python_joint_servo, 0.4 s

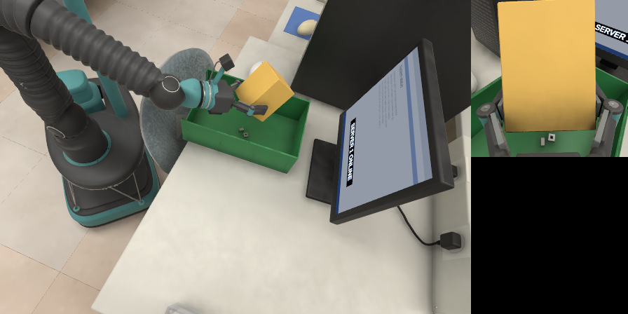R joints -49 -2 114 94 32 64, 353 520 844, 13 95 -28, 98 -9 18, 79. Torso joints 136. Camera 719 233 1357, -39 28 -88, 39 91 12
arm.servo_j([-0.851, -0.035, 1.984, 1.647, 0.556, 1.117])
arm.gripper.move(0.079)
torso.move(0.136)

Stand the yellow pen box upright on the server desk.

arm.servo_j([-0.817, -0.081, 1.911, 1.411, 0.535, 1.044])
arm.gripper.move(0.076)
